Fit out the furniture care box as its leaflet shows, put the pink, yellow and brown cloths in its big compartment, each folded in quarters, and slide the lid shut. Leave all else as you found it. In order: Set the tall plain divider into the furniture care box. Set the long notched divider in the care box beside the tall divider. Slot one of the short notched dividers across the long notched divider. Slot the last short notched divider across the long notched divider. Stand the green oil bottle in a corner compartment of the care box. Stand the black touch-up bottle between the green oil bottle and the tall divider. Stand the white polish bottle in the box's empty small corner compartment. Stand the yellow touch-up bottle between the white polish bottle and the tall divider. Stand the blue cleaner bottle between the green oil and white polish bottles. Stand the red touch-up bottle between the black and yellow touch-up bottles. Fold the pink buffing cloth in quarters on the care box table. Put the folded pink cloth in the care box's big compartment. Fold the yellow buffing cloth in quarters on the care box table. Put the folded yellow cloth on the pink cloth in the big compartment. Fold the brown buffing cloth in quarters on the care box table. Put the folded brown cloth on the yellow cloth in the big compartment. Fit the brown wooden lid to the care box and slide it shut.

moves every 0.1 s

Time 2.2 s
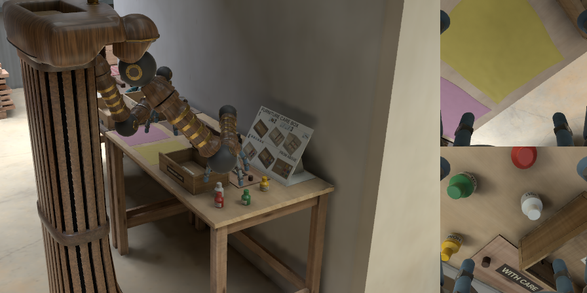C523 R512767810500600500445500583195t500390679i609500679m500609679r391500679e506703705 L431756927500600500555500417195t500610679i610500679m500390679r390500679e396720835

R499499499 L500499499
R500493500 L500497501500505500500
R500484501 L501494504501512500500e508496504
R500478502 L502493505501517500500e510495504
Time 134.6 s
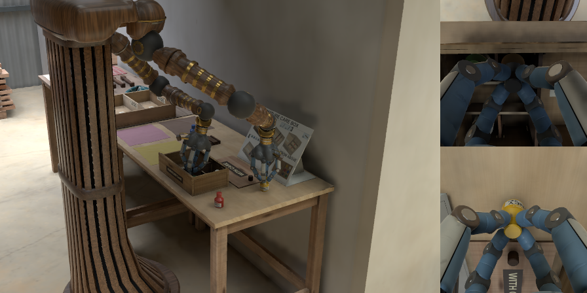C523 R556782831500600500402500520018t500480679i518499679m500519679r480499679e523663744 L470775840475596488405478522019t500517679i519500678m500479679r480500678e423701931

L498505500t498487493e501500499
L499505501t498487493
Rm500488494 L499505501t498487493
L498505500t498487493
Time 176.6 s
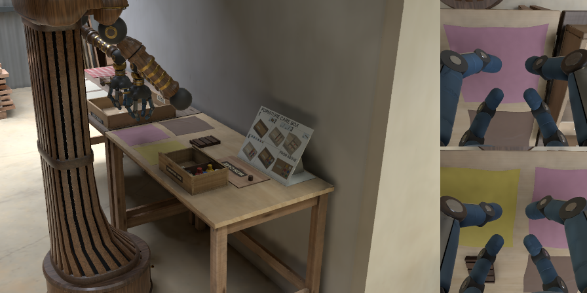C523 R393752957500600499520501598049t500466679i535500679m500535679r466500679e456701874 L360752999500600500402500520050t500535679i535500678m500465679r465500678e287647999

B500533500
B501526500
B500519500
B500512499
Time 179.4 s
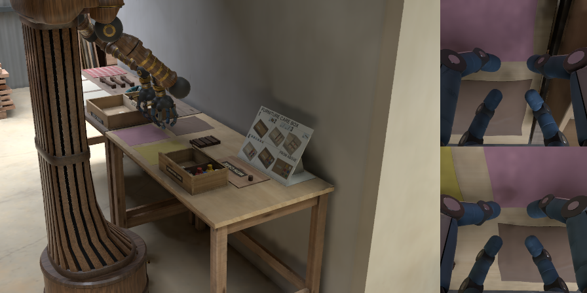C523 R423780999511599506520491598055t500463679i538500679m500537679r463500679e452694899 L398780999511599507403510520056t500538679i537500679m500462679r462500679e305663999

R506513503501499499500 L506513503
R506513503 L507513502
R507514503 L506514503
R507514503 L507514503
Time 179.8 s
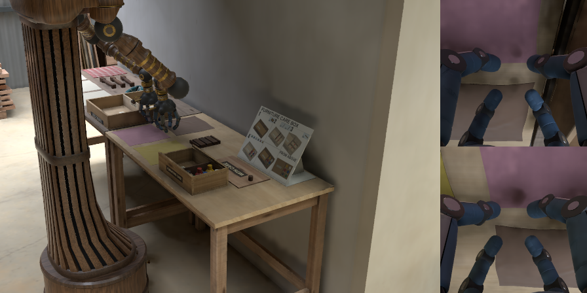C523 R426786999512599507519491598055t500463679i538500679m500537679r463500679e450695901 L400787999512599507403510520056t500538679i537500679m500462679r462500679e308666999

R506514503 L507514504
R506513503e498500505 L506512503
R504507501e500499504 L503507501
R501501499e501499502
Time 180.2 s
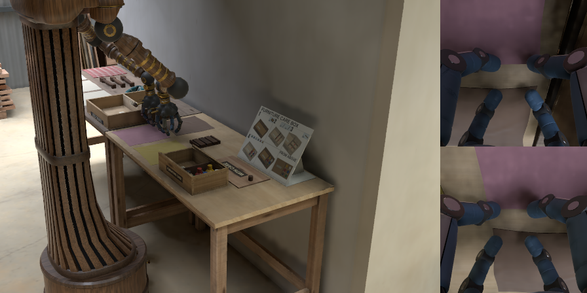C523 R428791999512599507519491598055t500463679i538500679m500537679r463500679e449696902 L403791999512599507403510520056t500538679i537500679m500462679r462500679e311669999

hold
hold
hold
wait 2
R501499499
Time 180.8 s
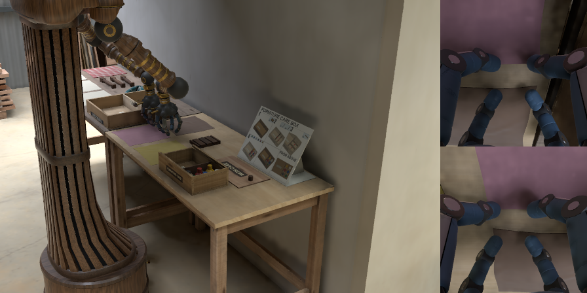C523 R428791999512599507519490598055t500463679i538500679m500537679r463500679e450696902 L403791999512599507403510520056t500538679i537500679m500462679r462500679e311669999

hold
R500499498
hold
hold
R500501499 L500500499
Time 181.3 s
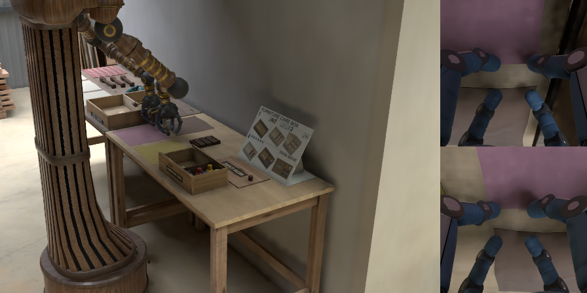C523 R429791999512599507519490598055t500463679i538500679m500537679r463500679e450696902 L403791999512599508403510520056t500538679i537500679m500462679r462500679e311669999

R499503498 L500502499
R499503498501501500500 L501503498
R499503497 L501502498
hold
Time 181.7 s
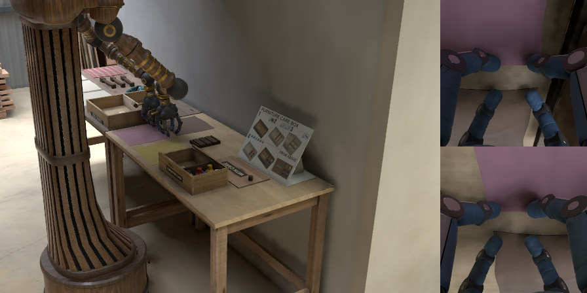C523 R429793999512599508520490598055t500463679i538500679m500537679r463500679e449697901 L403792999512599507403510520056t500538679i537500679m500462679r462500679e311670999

L499500498
hold
R500500499 L500500499
R500501499 L500500499
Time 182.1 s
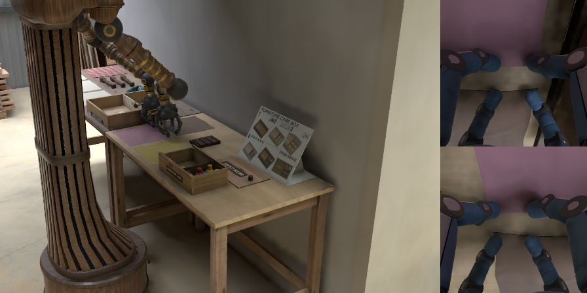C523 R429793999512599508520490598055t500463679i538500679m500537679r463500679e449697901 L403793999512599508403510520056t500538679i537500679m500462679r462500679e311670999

hold
L500500498
R500501499 L500501499
Rt500499500
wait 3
Lt500501501i501500501
L500501499
R500501499
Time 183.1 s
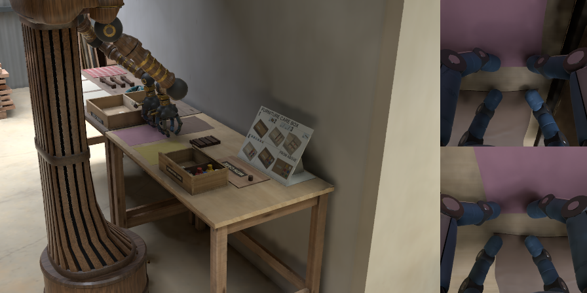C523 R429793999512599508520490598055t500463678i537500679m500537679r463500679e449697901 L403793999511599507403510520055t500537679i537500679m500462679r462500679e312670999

hold
Rt500499501i501500501
R499502499t500501500i497500500m500496499r504500499 L500501498t500499500i499500500m500501500r501500500
R498502499t500508497i489500496m500487495r512500495 L500501497t500494498i491500497m500508497r508500497
R497501499t500514494i479500491m500478490r521500491 L499502496t500488495i482500493m500518493r517500493
R497501499t500518492i474500487m500474487r526500487 L499501496t500482492i474500487m500526488r526500488
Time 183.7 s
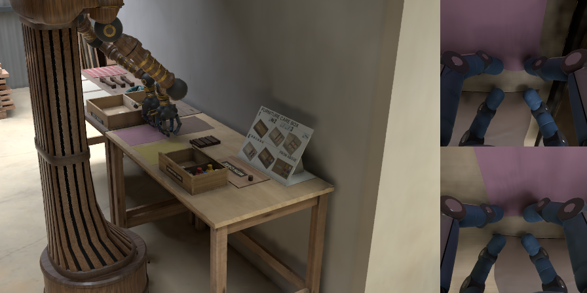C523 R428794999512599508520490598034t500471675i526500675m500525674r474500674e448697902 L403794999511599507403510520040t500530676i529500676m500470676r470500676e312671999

R497500499t500513494r519500491 L499500495t500485493i478500488m500522489r522500489
R497499499t500508497i490500495m500490496 L499499495t500490496i486500494m500514494r514500494
R497499499t500489509i516500512m500516512r484500512 L499500496t500513508i518500512m500483511r483500511
R500499499t500486509i519501512m500519512r481501512 L500499499t500514508i517499511m500484510r483499511
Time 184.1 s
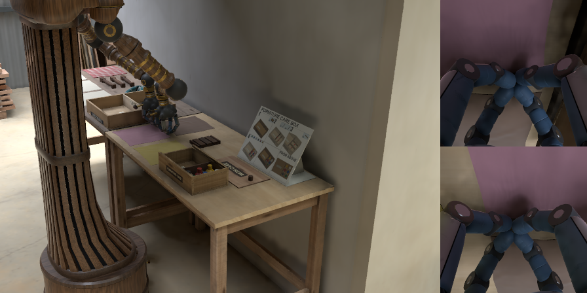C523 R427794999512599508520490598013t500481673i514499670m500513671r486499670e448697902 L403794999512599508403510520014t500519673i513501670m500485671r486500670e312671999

Rt500493504i509501506m500508506r492501506 Lt500502502i503499503m500498502r497500503
Rt500505498i491501496m500491496r509500496 Lt500488494i482500490m500518490r518500490
Rt500510496i484500493m500484492r516500492 Lt500484492i477500486m500523487r523500486
Ri488500494m500488494r512500494 Li484500491m500516492r516500491
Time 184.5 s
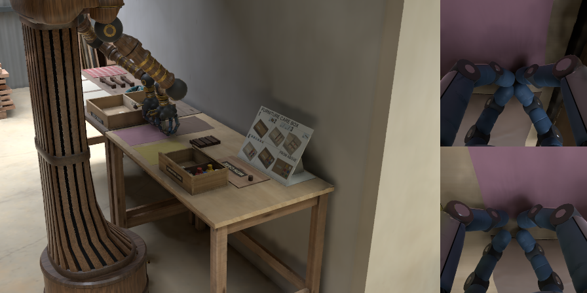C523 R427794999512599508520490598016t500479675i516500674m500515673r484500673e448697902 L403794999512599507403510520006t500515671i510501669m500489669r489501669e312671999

R499499498t500493503i511500505m500512505r488500505 Lt500514508i519499510m500482510r482499510
R500498498t500485505i520500507m500521507r479500507 L499497499t500520508i525499510m500476510r476499510
R502495498t500482504i523500506m500523506r477500506 L499495500t500520506i526499508m500475508r475499508
R503494498i514500502 L500494502t500513501m500485502
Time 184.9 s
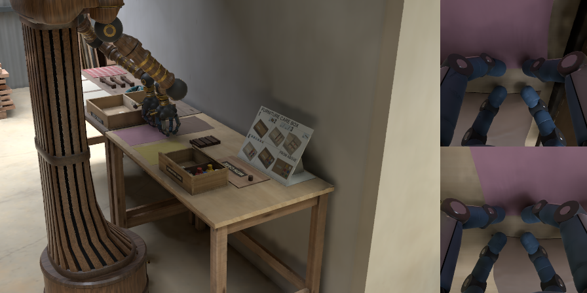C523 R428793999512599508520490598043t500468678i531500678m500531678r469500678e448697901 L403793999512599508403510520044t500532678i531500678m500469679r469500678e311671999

R503494497t500493501 L500493503t500506500
R502495497500499500500t500498500 Li502500500
L499497500t500500501m500499500
Rt500501500
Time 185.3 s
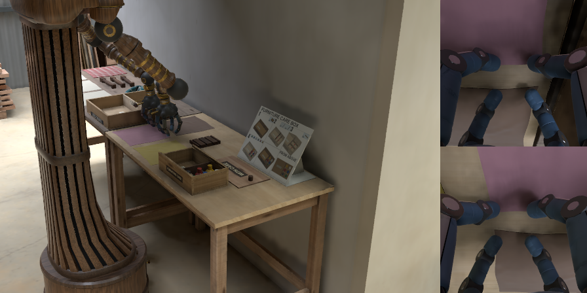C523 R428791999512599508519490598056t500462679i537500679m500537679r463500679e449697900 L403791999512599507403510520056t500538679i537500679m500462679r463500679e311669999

Lt500499500
hold
hold
R500501499 L500501499
R500503499 L500503499
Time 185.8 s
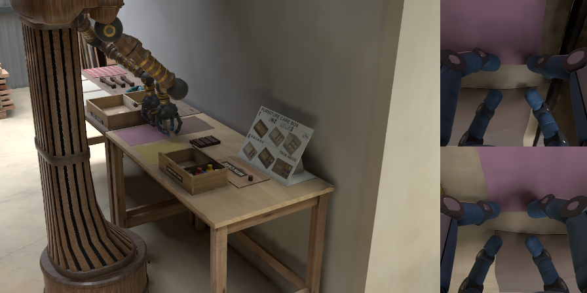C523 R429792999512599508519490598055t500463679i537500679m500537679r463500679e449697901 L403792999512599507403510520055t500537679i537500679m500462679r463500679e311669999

R499503499 L500503498
hold
hold
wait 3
R500500499 L500500499
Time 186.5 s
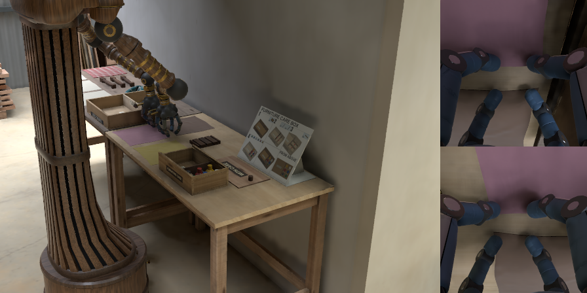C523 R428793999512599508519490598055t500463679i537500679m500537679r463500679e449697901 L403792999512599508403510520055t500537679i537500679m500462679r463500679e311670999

L500501499
L499501499
L499501499
R500500498
R500501499
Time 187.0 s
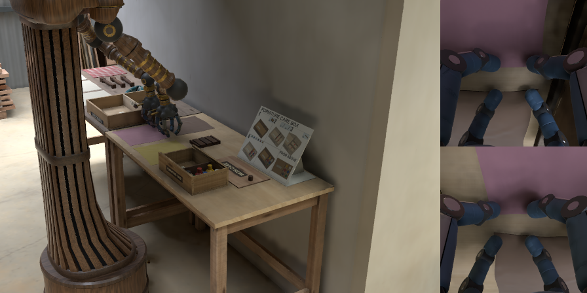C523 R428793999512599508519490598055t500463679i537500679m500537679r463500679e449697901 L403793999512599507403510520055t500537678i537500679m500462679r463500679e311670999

Lt500501501i501500500
hold
Lt500502501
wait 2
Rt500501500m500499500r501500500 L500501498t500499500i498500500m500502500r502500499
R498500499t500504498i495500498m500494498r505500498 L500501497t500497499i496500499m500504499r505500498
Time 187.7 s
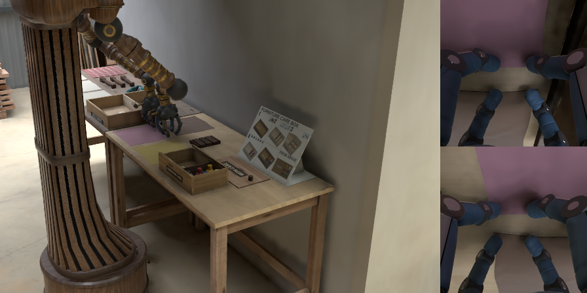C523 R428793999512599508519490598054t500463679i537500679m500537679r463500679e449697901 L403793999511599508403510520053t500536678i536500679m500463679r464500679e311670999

R497501499t500506498i492500497m500492497r508500497 L500501496t500495498i493500497m500507497r508500497
R497500499m500493497 L499501496i494500498m500506498r507500498
R497500499 L499500496
R497500499t500502500i498500500m500498500r503500500 L499500495t500499500
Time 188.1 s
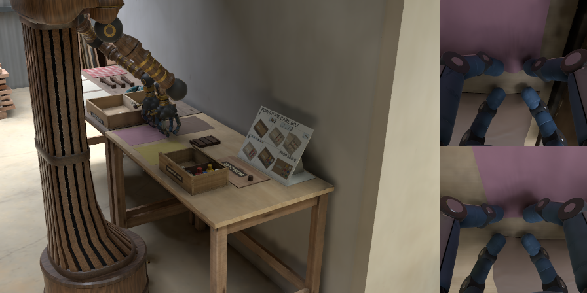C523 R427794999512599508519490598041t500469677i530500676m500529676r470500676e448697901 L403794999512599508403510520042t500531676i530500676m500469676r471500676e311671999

R497500499t500501500i500500501m500500501r501500500 L499500495i498500500m500502500r502500500
R497499499t500501502i501500503m500501503r499500503 L499500496
R497500500t500501502i500500503m500500503r500500503 L499501497t500499501
R497500500t500502502i498500502m500498502r501500502 L499501496i499500500m500501500r501500500
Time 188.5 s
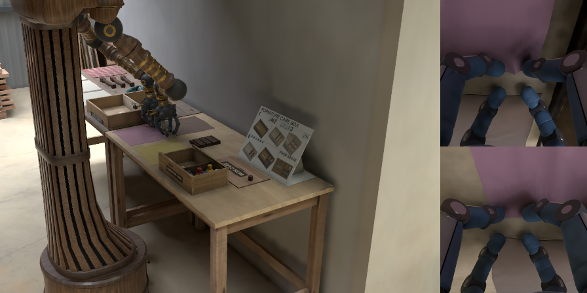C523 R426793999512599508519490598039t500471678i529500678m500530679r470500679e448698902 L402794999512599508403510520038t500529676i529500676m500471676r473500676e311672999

R497501499t500504501i497500501m500495500r505500500 Li498500500m500502500r502500500
Rt500502499i498500499m500496498r504500498 L500501497t500500501
Rt500505498i493500497m500491496r509500496 Li498500499m500502499r502500499
Rt500505498i493500497m500492497r508500497 Lt500500501m500502499r502500499
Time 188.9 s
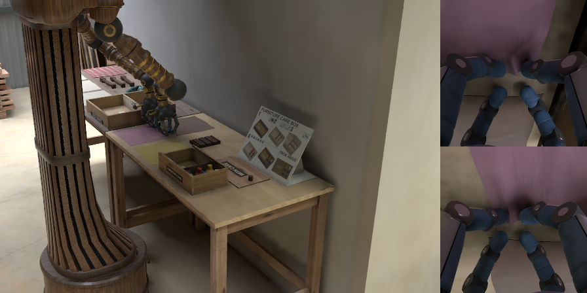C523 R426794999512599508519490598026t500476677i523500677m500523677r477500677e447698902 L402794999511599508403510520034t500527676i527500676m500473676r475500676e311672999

Li498500500
Lm500501500r501500500
Rt500496502i505500503m500506503r494500503 Lt500500501m500501500r501500500
Lm500501500r501500500
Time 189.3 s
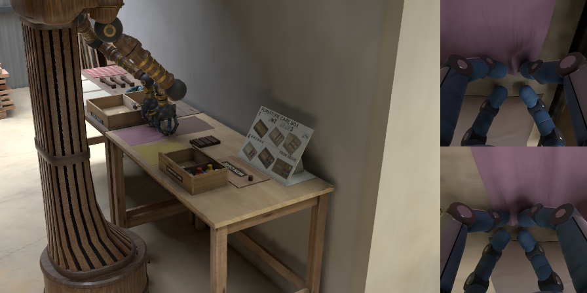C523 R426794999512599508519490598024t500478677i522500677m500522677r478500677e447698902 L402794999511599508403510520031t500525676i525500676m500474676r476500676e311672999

Rt500501502i501500503m500500503r499500503
R499500499i498500501m500497501r503500501 Lt500500501i498500499m500502500r502500500
R498501499t500504501i497500501m500495500r505500500 L499501498
R498501499t500505500i496500500m500494499r506500499 Li498500500
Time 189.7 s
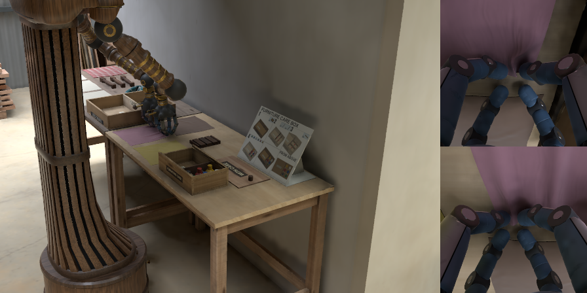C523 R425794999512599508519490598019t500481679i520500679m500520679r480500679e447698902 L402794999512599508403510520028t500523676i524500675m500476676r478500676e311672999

Ri496500501m500494500r505500500 L500501498t500500501m500501500r501500500
R499501499t500505500i496500500m500495500r505500500 L500501498t500504502i506500503m500495503r494500503
R498501499t500504500i495500500m500495500r505500500 L500501497t500500503i501500503m500499503r498500503
Rt500504500i495500500m500494499r506500499 L499501497
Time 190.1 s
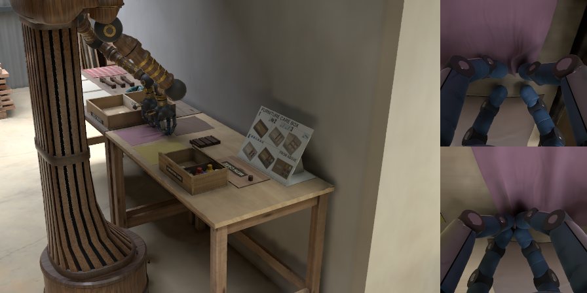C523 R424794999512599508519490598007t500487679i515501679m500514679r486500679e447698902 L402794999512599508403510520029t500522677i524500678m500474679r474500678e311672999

R498500499t500504500m500494499r506500499 Lt500499502i499500502m500503501r503500501
Rt500505500i500499500m500494500r505500500 L499502498t500498501i497500501m500505500r504500500
R498502500t500506500m500494500r506500500 L500502497t500498501i497500501m500505500r505500500
Rt500502499m500492501r507500500 Lt500498501i497500501m500505500r505500500
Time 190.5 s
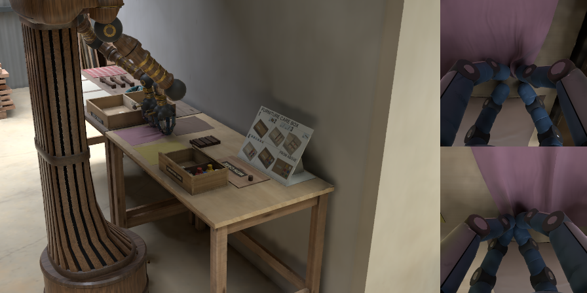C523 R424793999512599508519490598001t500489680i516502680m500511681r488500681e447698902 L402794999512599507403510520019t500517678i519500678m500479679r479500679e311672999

R498501499m500490499r509500500 L499501498t500498501i497500501m500505500r505500500
R497501499t500504498i497498498r510500498 Lt500497501i496500501m500506500r505500500
R497501499t500509496i492500496m499490493r511501492 Lt500497501i496501501m500506500r505500500
Rt500510495i490500495m498488491r513501490 L500501498t500497501i496501501m500506500r506500500
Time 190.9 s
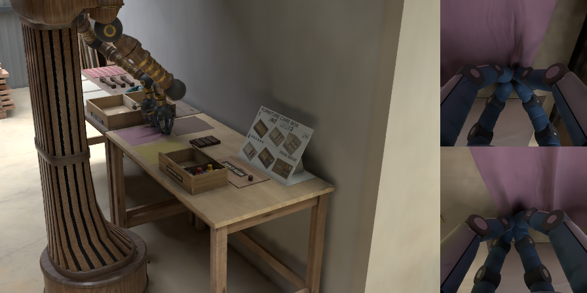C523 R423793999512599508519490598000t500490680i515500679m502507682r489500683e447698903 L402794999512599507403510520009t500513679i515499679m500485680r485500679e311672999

R498501499 Lt500496500i495501500m500506499r506500499
R498500499m498489493r513500492 L499502498t500495500i500501499m500506499r506500499
Rt500507497i492500496 L499502497t500500499i500501499m500506499r506500499
Lm500507500r507500499
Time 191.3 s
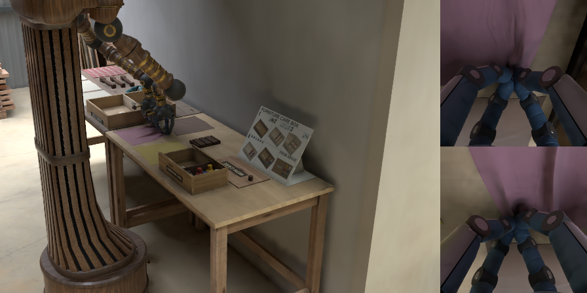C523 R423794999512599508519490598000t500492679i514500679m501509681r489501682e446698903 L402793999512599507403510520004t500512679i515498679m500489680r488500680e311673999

R500501498 L500501497m500508501r509500501
Lm500510499r509499500
Lt500498499i497500498m499508496r509499496
Lt500494497i492500496m499513492r511499491
